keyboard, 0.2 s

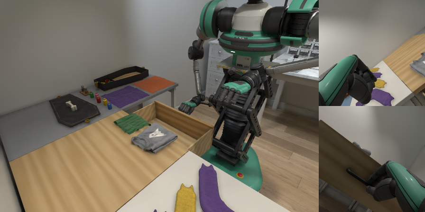R 131 665 995, -51 63 -58, -41 -77 -48, 4, tips 16 38 124, 20 57 126, 5 57 125, -13 56 122, -28 53 109. L 210 366 600, -48 82 -32, 68 58 45, 0, tips 21 -44 80, 17 -47 124, 6 -44 74, -10 -40 66, -23 -38 60. Base. Camera 1330, -2 50 87, 100 5 0

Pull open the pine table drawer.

R> a3 s4 x4
